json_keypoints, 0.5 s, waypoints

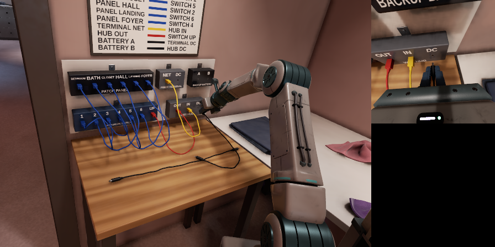R 247 -728 102, 39 -58 -71, -83 -55 -1, 11. Base. Camera 303 333 555, 2 -89 -45, -99 -8 11
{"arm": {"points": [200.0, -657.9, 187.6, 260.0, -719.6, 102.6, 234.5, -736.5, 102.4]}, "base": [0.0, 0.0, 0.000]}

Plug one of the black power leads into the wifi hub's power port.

{"arm": {"points": [203.7, -667.3, 199.5, 257.4, -727.3, 109.9, 240.8, -738.5, 109.7]}, "base": [0.0, -0.1, 0.000]}
